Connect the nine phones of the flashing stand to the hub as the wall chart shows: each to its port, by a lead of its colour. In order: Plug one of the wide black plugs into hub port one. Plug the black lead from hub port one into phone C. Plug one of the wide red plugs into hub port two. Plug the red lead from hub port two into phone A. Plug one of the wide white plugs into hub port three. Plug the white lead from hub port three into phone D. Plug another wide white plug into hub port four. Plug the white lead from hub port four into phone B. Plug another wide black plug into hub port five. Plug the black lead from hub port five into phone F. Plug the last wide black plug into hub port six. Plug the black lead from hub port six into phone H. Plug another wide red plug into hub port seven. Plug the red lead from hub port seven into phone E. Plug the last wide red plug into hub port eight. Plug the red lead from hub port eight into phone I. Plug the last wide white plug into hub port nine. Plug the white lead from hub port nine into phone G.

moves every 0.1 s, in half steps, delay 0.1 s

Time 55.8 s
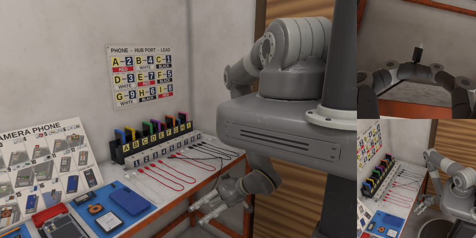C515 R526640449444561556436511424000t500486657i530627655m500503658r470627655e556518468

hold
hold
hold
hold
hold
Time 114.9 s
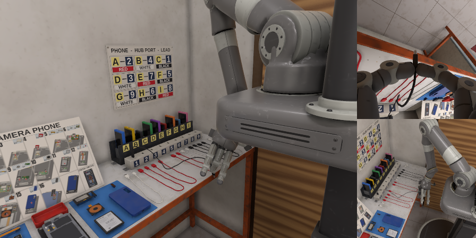C515 R525602442459590485481476405001t500485657i530624657m500509660r470626655e535445456

R464422541502496504500
R459426545502494504500
R458428547501494505500
R454432549503494507500
R452436553504494505500
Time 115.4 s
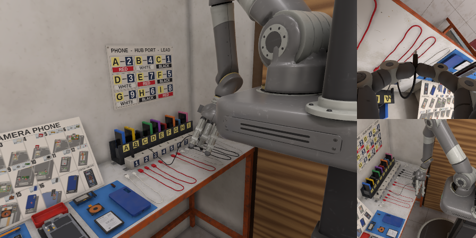C515 R515581454456589486486478403001t500485657i530624657m500509660r470626655e534425440

R451440555504494505500
R451444555503494507500
R449446558505494508500
R445450560506494506500
R445454560506494506500
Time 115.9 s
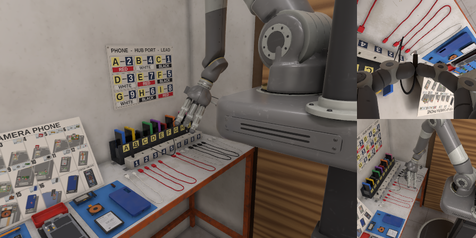C515 R501564470453587487493482402001t500485657i530624657m500509660r470626655e533418431

R443460564507494509500
R442466565507494509500
R442472565506494506500
R439478566508494507500
R438486568508494507500
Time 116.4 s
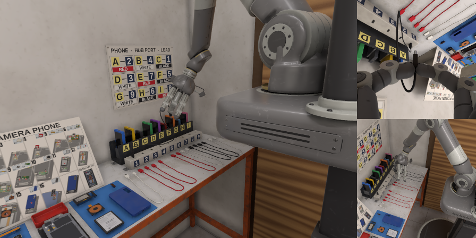C515 R484554488449585488500487401001t500485657i530624657m500509660r470626655e529420432

R437494570508492507500
R436502571509494508500
R438512568509494508500
R442518565508494507500
R443528564508496507500
